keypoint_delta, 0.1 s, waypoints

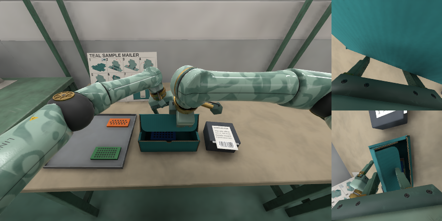R 54 318 325, -1 89 45, 0 45 -89, 48. L 14 416 445, 34 94 -2, -94 34 0, 90. Base. Head 0 41. Camera 1282, 0 65 76, 100 0 0

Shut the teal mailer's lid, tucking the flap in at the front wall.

R500510503500501498500498507 L500501499498501500499502499 B500500500 E499500
